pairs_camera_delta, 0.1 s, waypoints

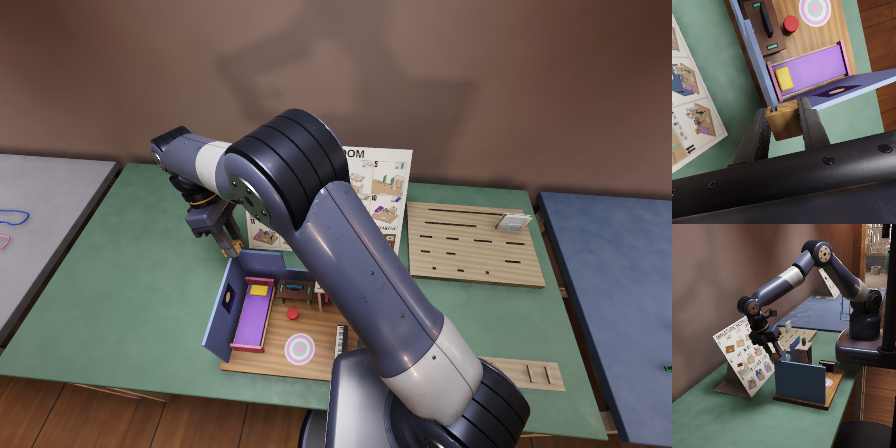R -217 46 680, 25 77 58, -13 62 -77, 31. Base. Head 5 55. Camera 787, 0 -57 -82

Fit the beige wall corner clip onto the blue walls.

position x=+4 y=+4 z=-1 rotation rx=+0.0 ry=-0.1 rz=+0.6 grip=-31 | base forward=+1 left=+0 turn_left=+0.0 | head pan=-0.1 tilt=-0.3
